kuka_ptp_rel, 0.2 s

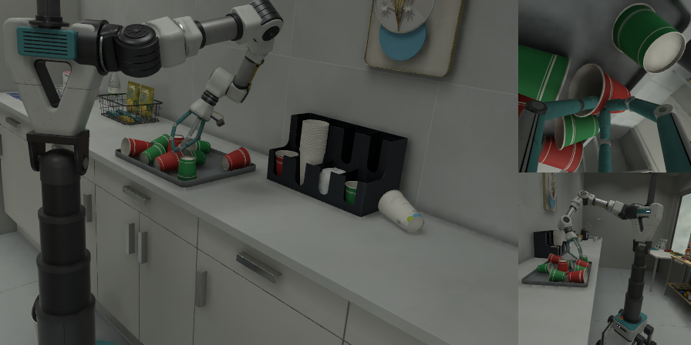R joints -61 128 19 95 -28 49 37, 465 -230 985, -15 49 -86, -69 57 45, 6, tips 0 -13 199, 5 5 199, -7 4 198. Torso joints 474. Base. Camera -1255 -539 1486, 95 0 -31, 3 -100 8

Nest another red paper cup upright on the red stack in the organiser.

PTP_REL {A1 2.16, A2 -0.22, A3 -0.81, A4 2.54, A5 -0.87, A6 -0.66, A7 1.78}
GRIP(0.0)
